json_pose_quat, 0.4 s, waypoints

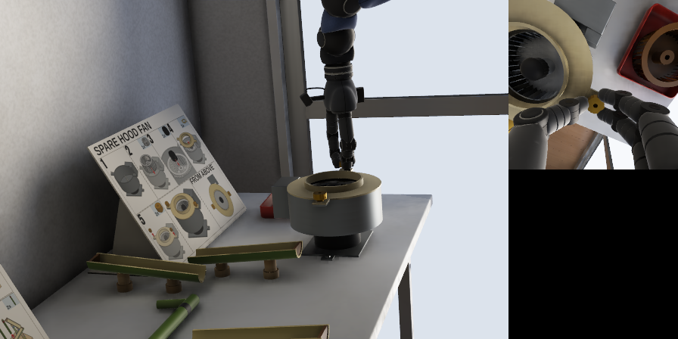R 745 -384 951, 0 -1 -100, 54 -84 0, 12, tips 0 -18 175, 15 16 177, -15 17 177. Base. Camera 38 1237 1412, 48 -84 -26, -87 -48 -9
{"arm": {"position": [0.745, -0.384, 0.951], "rotation": [0.002, 0.960, 0.281, -0.003], "gripper": 0.012, "thumb": [0.000, -0.018, 0.175], "index": [0.015, 0.016, 0.177], "middle": [-0.015, 0.017, 0.177]}, "base": [0.000, 0.000, 0.000]}

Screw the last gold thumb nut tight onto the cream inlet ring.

{"arm": {"position": [0.746, -0.384, 0.951], "rotation": [0.002, 0.989, 0.151, -0.003], "gripper": 0.000, "thumb": [0.000, -0.003, 0.169], "index": [0.015, 0.004, 0.172], "middle": [-0.015, 0.004, 0.172]}}
